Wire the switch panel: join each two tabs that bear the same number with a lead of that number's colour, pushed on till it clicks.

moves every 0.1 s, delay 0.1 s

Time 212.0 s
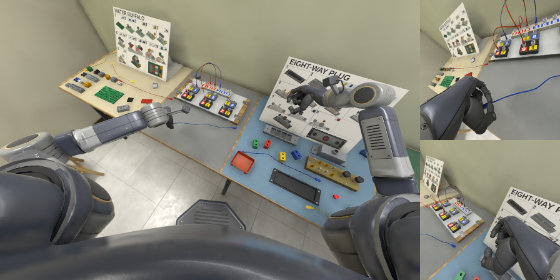C560 R577612354450586505510500600013t517527607i517567608m506543575r490540566l479539560e612598253 L457641356505600500524499403000t518463606i520448608m506455563r490458556l478458551e391585293

R500504499 L542470502501506498500e520492530
R500503500 L543470502500506497500e523491530
R500503500 L543470502500506497500e525490529
R499504500 L542469502501506498500e526489528
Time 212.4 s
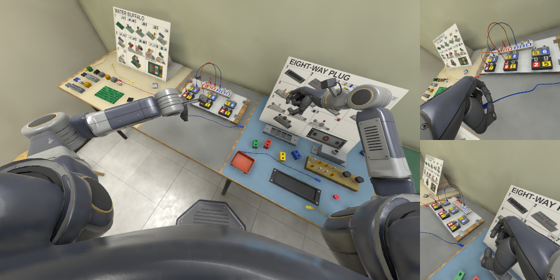C560 R577614354450586505510500600013t517527607i517567608m506543575r490540566l479539560e612599253 L474629357509600500516499401000t518463606i520448608m506455563r490457556l478458551e398582303

R499506499 L540468502501506498500e526487526
R500507499 L537466502500506498500e526485523
R500508499 L535464502500506498500i500506496e526483521
R499510499 L533463502501505497500e524482518
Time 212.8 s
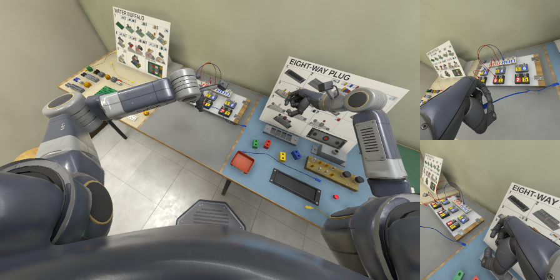C560 R577618354450586505510500600013t517527607i517567608m506543575r490540566l479539560e611601252 L493613358511599500506499400000t518463606i520448608m506455563r490457556l478458551e412574316

R499512499500500499500 L531461501501505497500e525481516
R500513500 L529459501500505498500e526478515
R499514500 L526459501500505498500e525477513
R499515499 L524459501501504498500e522478510
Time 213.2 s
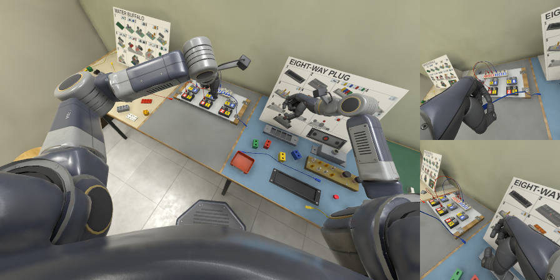C560 R577623354450587505510500600013t517527607i517567608m506543575r490540566l479539560e609603251 L507595359515599499499499400000t518463606i519448608m506455562r490457556l478458551e423564323

R499515499 L520460501501504499500e521480508
R499514499 L516463501500503499500e517479506
R499512499 L512468500500503498500
R499510499 L510472500
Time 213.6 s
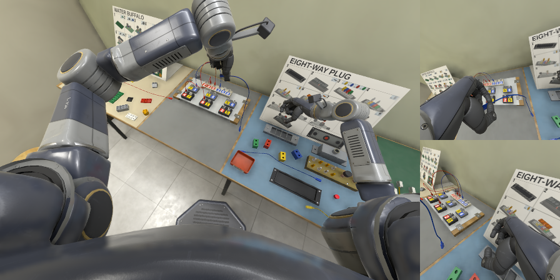C560 R577629354450587505510500600013t517527607i517567608m506543575r490540566l479539560e607605250 L514580360516599499494500400000t518463606i519448608m506455562r490457556l478458551e429557325

R499509499 L508478500500502499500
R499507499 L507482500
R499505499 L505487499
R499503499 L503490499501501499500
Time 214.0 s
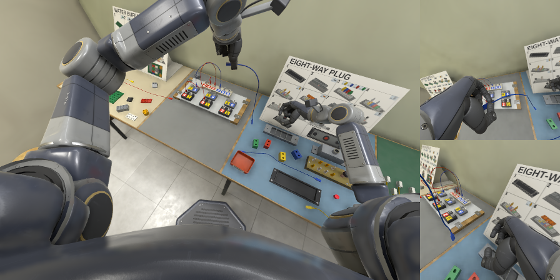C560 R577633354450587505510500600013t517527607i517567608m506543575r490540566l479539560e605607250 L519571360517599498492500400000t518463606i519448608m506455562r490457556l478458551e435551326

hold
L499498499500500500500
hold
hold
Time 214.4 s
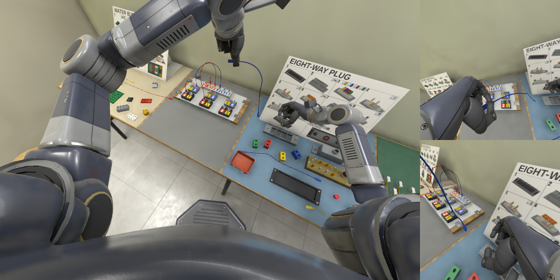C560 R577633354450587505510500600013t517527607i517567608m506543575r490540566l479539560e605607250 L519569360517598498491500400000t518463606i519448608m506455562r490457556l478458551e436550326

hold
hold
L498500499
R498499499 L497500499
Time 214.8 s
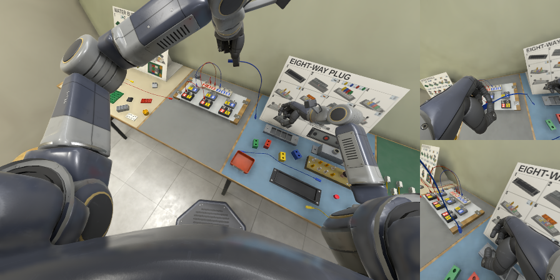C560 R577633354450587505510500600013t517527607i517567608m506543575r490540566l479539560e605607250 L519569360517598498491500400000t518463606i519448608m506455562r490457556l478458551e436550326

hold
hold
R499499499
hold
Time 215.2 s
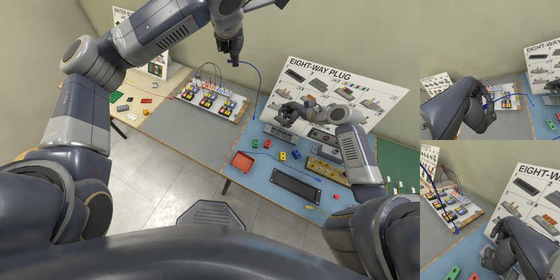C560 R577633354450587505510500600013t517527607i517567608m506543575r490540566l479539560e605608250 L519569360517598498491500400000t518463606i519448608m506455562r490457556l478458551e435550326

hold
hold
Lt500497499i502506495
hold
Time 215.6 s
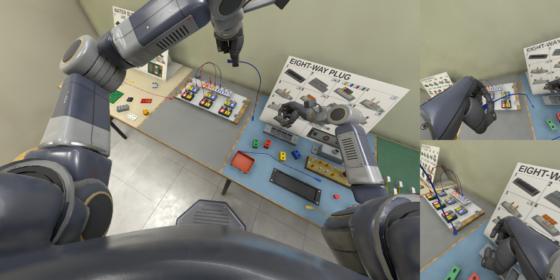C560 R577633354450587505510500600013t517527607i517567608m506543575r490540566l479539560e605608250 L519569360517598498491500400000t518463606i519448608m506455562r490457556l478458551e435550326

hold
hold
hold
hold
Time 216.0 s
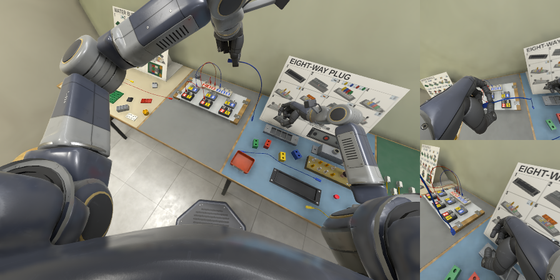C560 R577633354450587505510500600013t517527607i517567608m506543575r490540566l479539560e605608250 L519569360517598498491500400000t518463606i522448607m506455562r490457556l478458551e435550326

hold
hold
hold
hold
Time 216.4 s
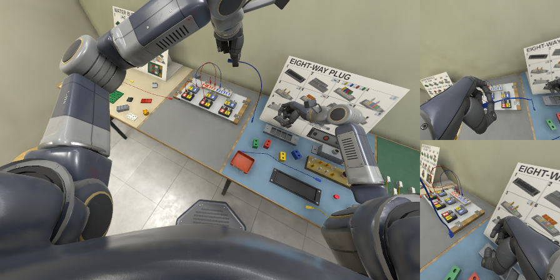C560 R577633354450587505510500600013t517527607i517567608m506543575r490540566l479539560e605608250 L519569360517598498491500400000t518463606i522448607m506455562r490457556l478458551e435550326

hold
hold
hold
hold
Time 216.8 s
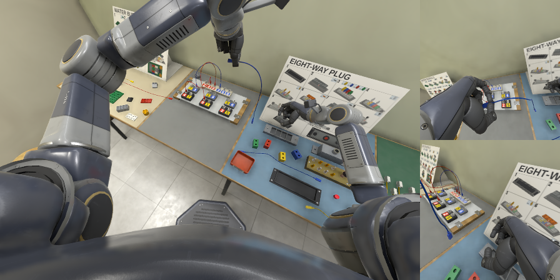C560 R577633354450587505510500600013t517527607i517567608m506543575r490540566l479539560e605608250 L519569360517598498491500400000t518463606i522448607m506455562r490457556l478458551e435550326

hold
hold
hold
hold
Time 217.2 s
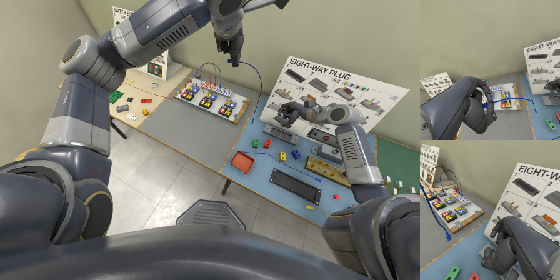C560 R577633354450587505510500600013t517527607i517567608m506543575r490540566l479539560e605608250 L519569360517598498491500400000t518463606i522448607m506455562r490457556l478458551e435550326

hold
hold
hold
hold
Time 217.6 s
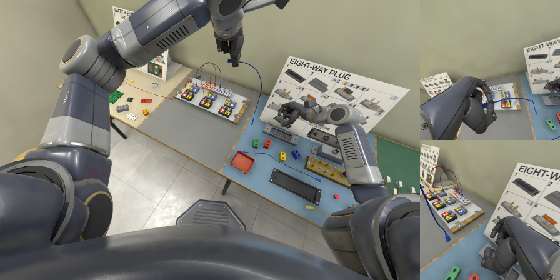C560 R577633354450587505510500600013t517527607i517567608m506543575r490540566l479539560e605608250 L519569360517598498491500400000t518463606i522448607m506455562r490457556l478458551e435550326

hold
Lt501496498i499506496
hold
hold
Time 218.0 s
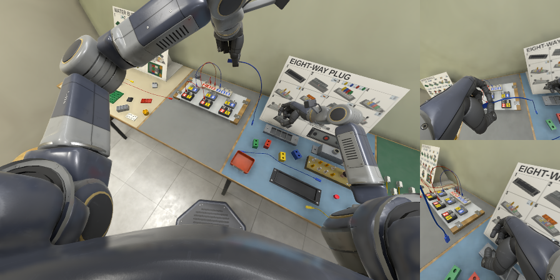C560 R577633354450587505510500600013t517527607i517567608m506543575r490540566l479539560e605608250 L519569360517598498491500400000t518463606i521448607m506455562r490457556l478458551e435550326

hold
hold
hold
hold
